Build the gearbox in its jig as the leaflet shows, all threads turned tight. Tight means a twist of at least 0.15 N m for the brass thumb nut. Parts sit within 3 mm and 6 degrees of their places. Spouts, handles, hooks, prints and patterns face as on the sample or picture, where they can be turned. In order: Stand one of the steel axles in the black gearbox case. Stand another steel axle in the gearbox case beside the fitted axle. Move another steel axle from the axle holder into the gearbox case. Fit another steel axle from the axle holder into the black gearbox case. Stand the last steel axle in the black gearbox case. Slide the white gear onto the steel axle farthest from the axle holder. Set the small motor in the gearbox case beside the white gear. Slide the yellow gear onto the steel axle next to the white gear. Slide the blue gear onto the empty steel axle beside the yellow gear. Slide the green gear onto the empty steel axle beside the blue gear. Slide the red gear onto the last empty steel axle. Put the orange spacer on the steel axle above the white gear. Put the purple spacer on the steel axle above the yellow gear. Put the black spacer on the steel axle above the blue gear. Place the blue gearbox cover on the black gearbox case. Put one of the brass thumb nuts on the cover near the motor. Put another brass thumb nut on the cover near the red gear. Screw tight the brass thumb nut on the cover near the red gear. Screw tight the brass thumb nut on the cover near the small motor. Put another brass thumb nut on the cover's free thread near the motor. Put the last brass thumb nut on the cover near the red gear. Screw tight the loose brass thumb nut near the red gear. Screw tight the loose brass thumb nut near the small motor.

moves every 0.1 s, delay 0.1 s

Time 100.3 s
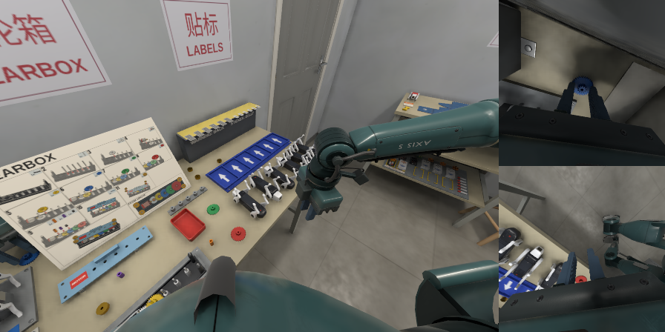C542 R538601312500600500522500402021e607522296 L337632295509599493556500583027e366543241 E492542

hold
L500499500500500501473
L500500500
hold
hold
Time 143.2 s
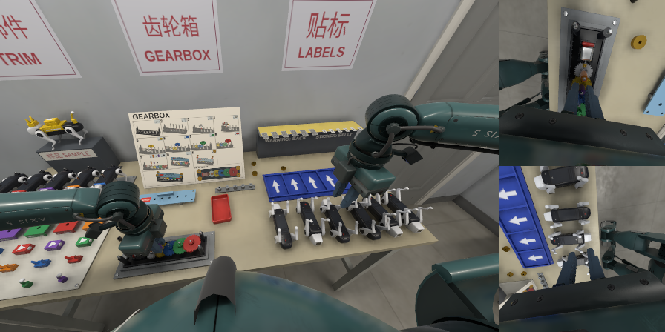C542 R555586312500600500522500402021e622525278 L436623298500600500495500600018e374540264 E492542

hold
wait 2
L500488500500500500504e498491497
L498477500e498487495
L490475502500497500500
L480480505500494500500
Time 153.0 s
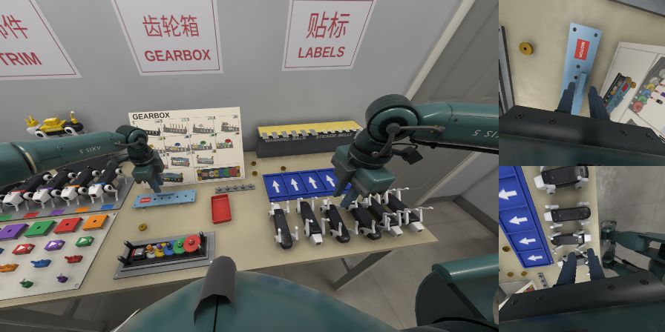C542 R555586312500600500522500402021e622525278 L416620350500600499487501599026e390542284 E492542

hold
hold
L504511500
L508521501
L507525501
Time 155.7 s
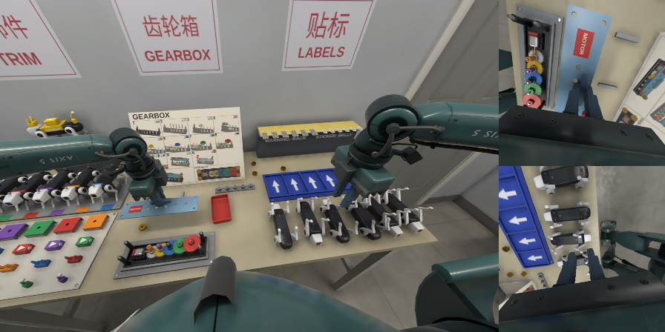C542 R555586312500600500522500402021e622525278 L433609322499600499486501599011e381533273 E492542

L513506477500500500500
L507509487
L503507494
hold
hold
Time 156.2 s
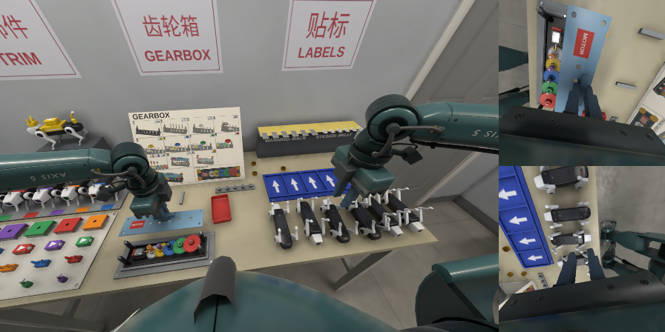C542 R555586312500600500522500402021e622525278 L437612315499600499486501599011e380535272 E492542

hold
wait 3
L501500491
L502501481
L503501475
L503502475e494498491
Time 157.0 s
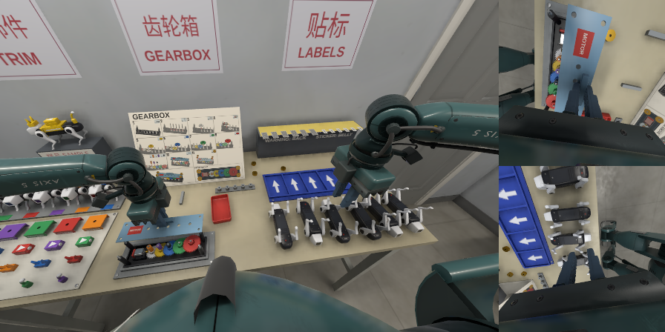C542 R555586312500600500522500402021e622525278 L437612310499600500486500599011e378535270 E492542

L503505479501500500500
L502506486
L501504493
hold
hold
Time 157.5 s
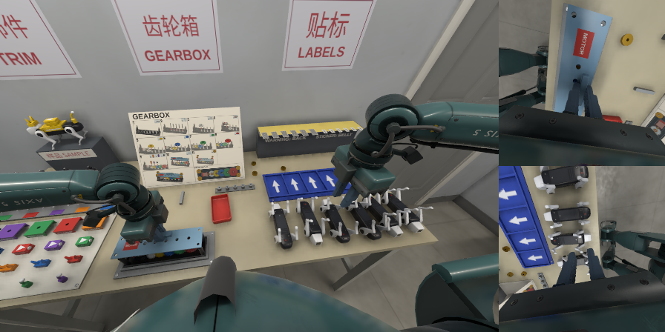C542 R555586312500600500522500402021e622525278 L438614301499600500486499599011e376535267 E492542

hold
L500502500
L500505500
L500506500
L500506500
L500506500
L500506500
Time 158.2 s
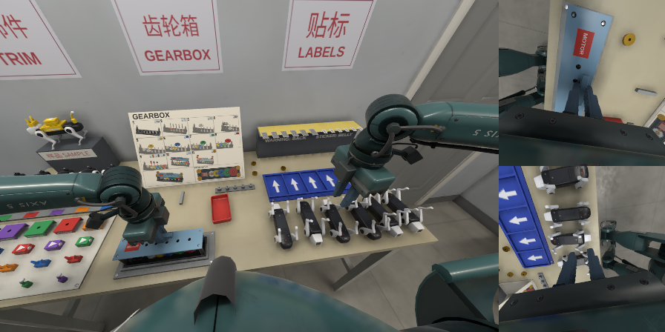C542 R555586312500600500522500402021e622525278 L438616301499600500486499599011e376536267 E492542

L500505500
L500504500
hold
hold
L500501500
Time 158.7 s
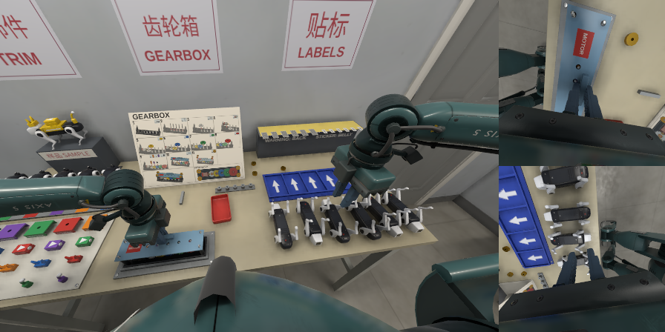C542 R555586312500600500522500402021e622525278 L438618302500600500486500599011e377537268 E492542

L500501500500500500511
hold
hold
hold
hold
hold
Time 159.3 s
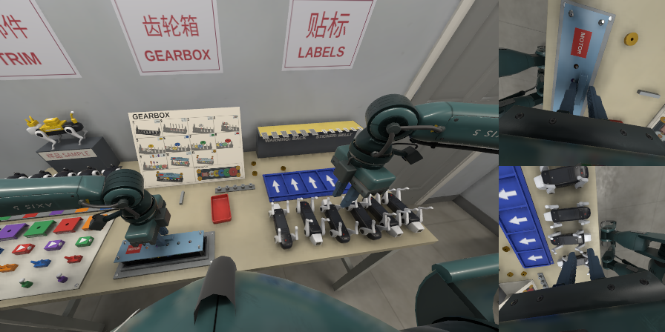C542 R555586312500600500522500402021e622525278 L438618302500600500486500599021e377537268 E492542

L500490499500500500515
L500479499
L500469500
L500466500
L500473500499500500500e499486496
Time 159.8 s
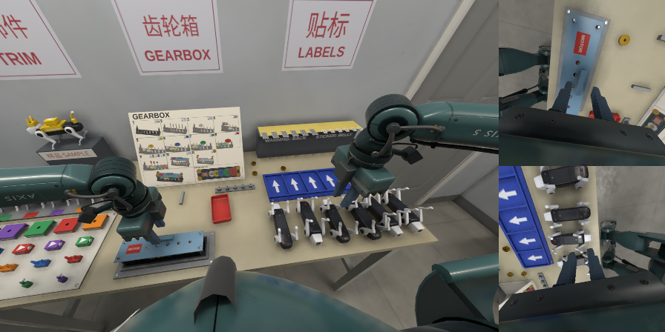C542 R555586312500600500522500402021e622525278 L438608301500600500486500599036e376534266 E492542

L500482500
L500491501
hold
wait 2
B500499500
B501495500
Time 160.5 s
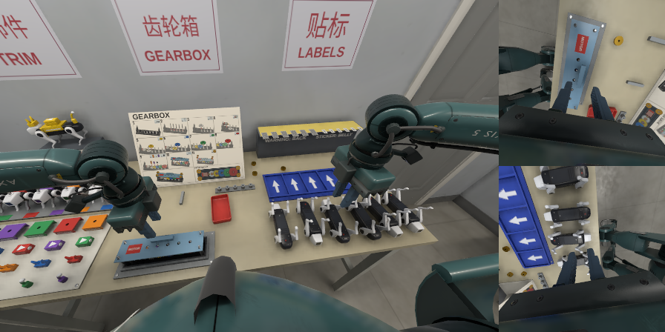C542 R555586312500600500522500402021e622525278 L438602302500600499486501599036e375530265 E492542

B503490500
B504484500
B505479500
B507474500
B508471500
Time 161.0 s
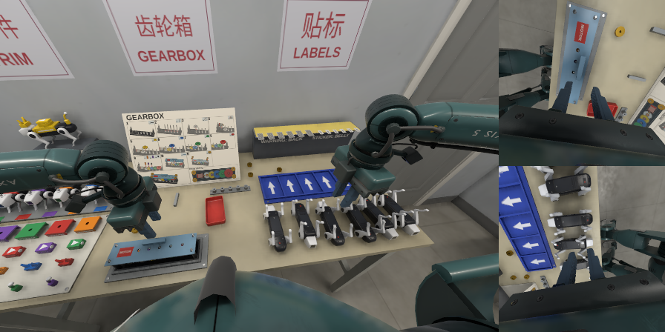C542 R556586312500600500522500402021e624525279 L438602302500600499486501599036e377530265 E492542

B508468500
B508466500
B509464500
B509464500
B509464500
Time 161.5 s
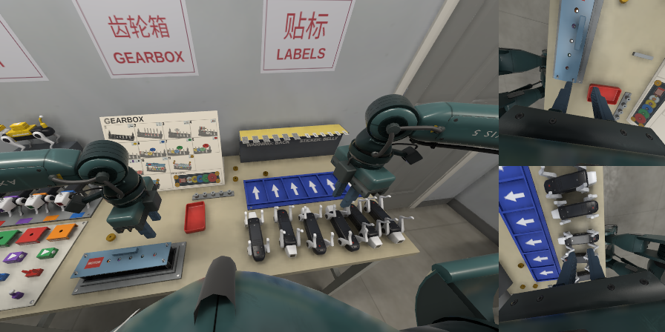C542 R555586313500600500522500402021e624525279 L438602302500600499486501599036e377530265 E492542

B509466500
B508468500
B507471500
B506474500
B505479500
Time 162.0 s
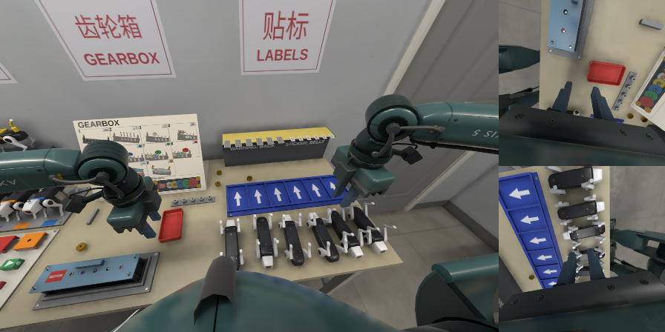C542 R555586312500600500522500402021e622525278 L438602302499600499486501599036e375530265 E492542

B504484500
B503489500
B502495500
hold
hold
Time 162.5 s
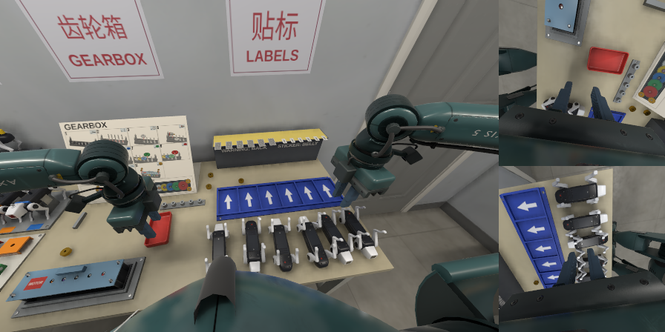C542 R555586312500600500522500402021e622525278 L438602302499600499486501599036e375530265 E492542

hold
hold
L500500500
hold
hold
L501500501500499500500
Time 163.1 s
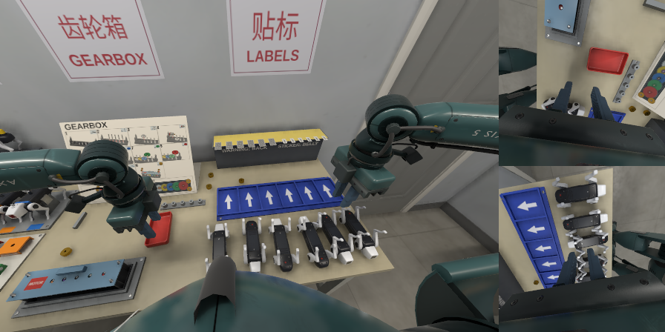C542 R555586312500600500522500402021e622525278 L438602302500600499486501599036e375530265 E492542

L505501508500493498500
L509502517501486495500
L514506528503478493500
L519510536504472491500
L522512540505469490500
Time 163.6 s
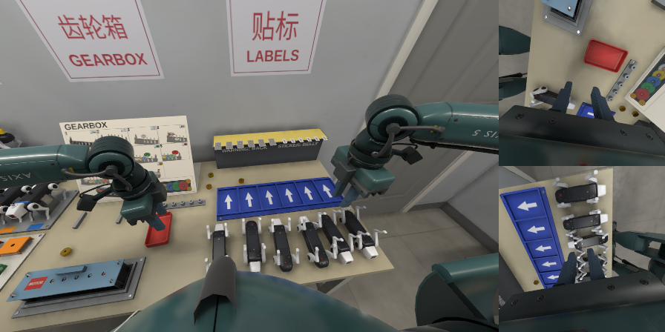C542 R555586312500600500522500402021e622525278 L442603309506600502467500594036e377531268 E492542

L522513541507468490500
L522512542509468491500e515508519
L521511543509469492500e517507520
L520511543510469493500e518509520
L518512543511468494500e522512522
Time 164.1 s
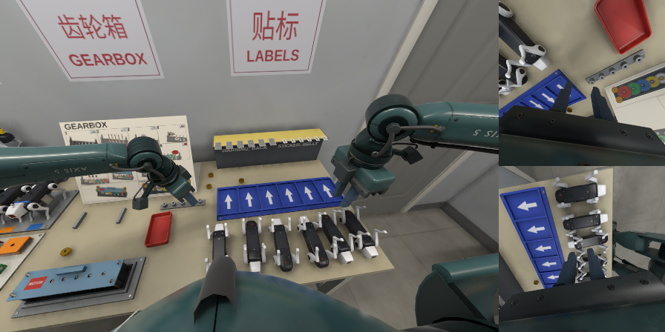C542 R555585312500600500522500402021e622525278 L454609331516596521420500560036e385536279 E492542

L517510542512468496500
L516510542512468497500
L513510541512467498500
L510510540512467500500
L506511538511467502500
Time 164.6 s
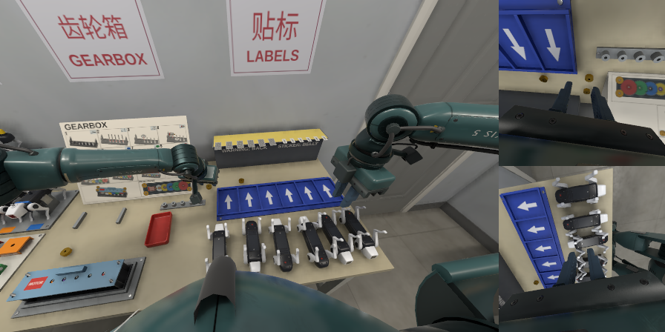C542 R555586312500600500522500402021e622525278 L463616354502589546400500503036e400544291 E492542

L501511534510467502500e546514519
L496510528509470503500
L492508522507474503500
L490507515504480503500
L491504509503487502500
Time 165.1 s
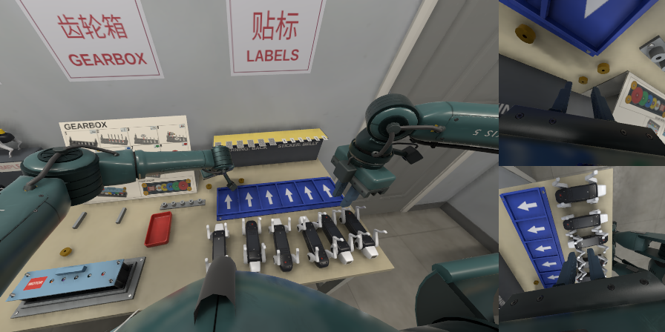C542 R555585312500600500522500402021e622525278 L462622372467579551416500445036e425553300 E492542

L495502503502494501500
hold
L500500500
hold
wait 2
L497506505
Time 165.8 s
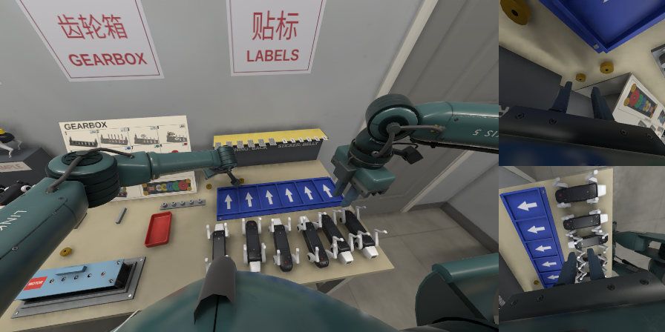C542 R555585312500600500522500402021e622525278 L461623373462578550421500439036e427554301 E492542

L494512510
L493516512
L493516512
L494514510
L496511506
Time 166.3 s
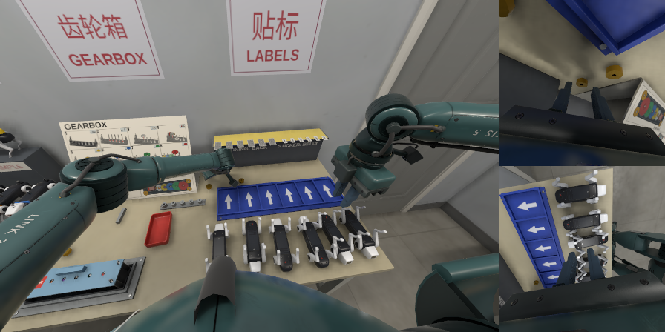C542 R555585312500600500522500402021e622525278 L457630378461578550421500439036e431559300 E492542

L499507503500501500500
hold
hold
L500500500500500500463
hold
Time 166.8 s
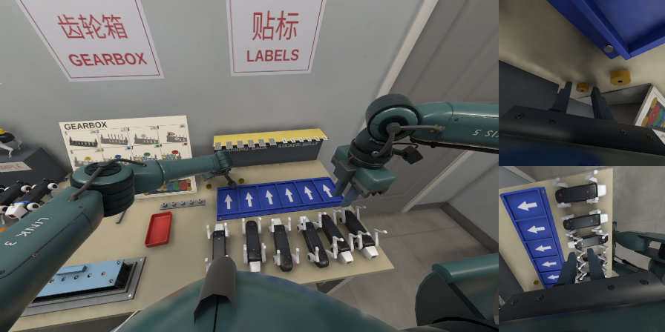C542 R555585312500600500522500402021e622525278 L457632380462578550420500439036e432560300 E492542

hold
hold
hold
hold
R490501509500496499516 L502493494499500499500
R479502520501491498500 L505486486498501498500
